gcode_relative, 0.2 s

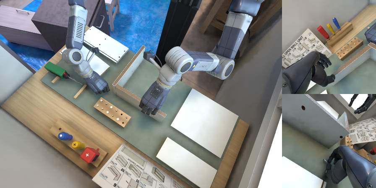R 511 -222 31, 0 0 -100, 26 97 0, 0, tips 18 37 106, 19 53 108, 6 44 65, -10 42 58, -22 42 52. L 540 31 196, -5 2 -100, -96 27 6, 33, tips 15 -23 124, 21 -71 125, 4 -71 125, -13 -71 122, -27 -74 109. Base. Camera 762 39 840, -35 -7 -93, -38 92 7

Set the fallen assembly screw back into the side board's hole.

T1 G91 G1 X0.8 Y-0.3 Z-0.2 A-0.1 B-0.2 C8.0 S0.0
T2 G91 G1 X0.0 Y0.0 Z0.0 A0.0 B0.0 C0.0 S33.5
